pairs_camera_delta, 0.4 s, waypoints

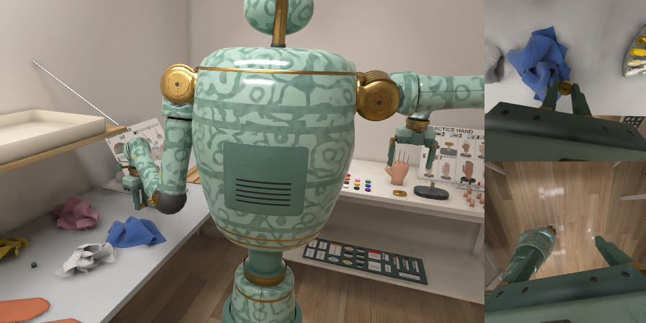R 559 8 1136, -2 95 32, 98 8 -16, 110. L -365 157 1228, -3 94 33, 52 -27 81, 25. Base. Camera 654, 2 -95 -32

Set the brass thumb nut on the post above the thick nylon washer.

R: position x=+0 y=+0 z=+0 | L: position x=+33 y=-50 z=+131 rotation rx=+0.3 ry=-9.5 rz=-3.3 grip=-4 | base forward=+0 left=+0 turn_left=+0.0
